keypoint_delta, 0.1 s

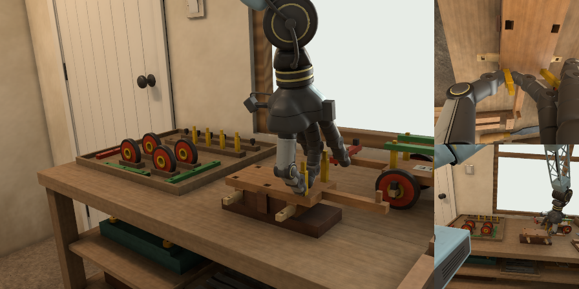R 137 257 677, 9 99 12, 65 -15 74, 5, tips 0 -14 175, 30 102 174, 0 14 177, -30 105 173. Camera 1181, -2 26 97, 100 6 0

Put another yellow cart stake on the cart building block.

R499499500504499501498501494t500525486i500506496m500460476r500504497
